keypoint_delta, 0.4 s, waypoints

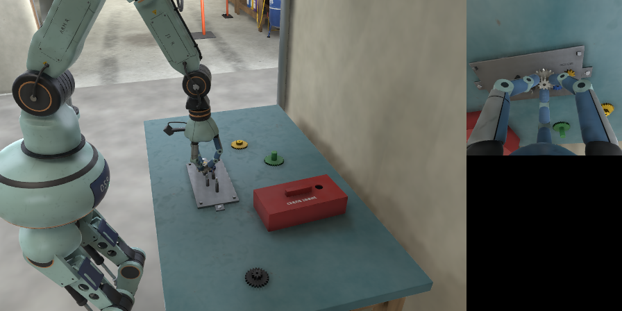R -96 599 940, 1 100 -1, 42 0 91, 19, tips 0 -18 146, 15 8 146, -15 9 146. Base. Camera 648, -1 52 85, 100 2 0

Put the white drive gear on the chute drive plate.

R500509500506501513494501487t500504498i496497499m504497497 B500500500
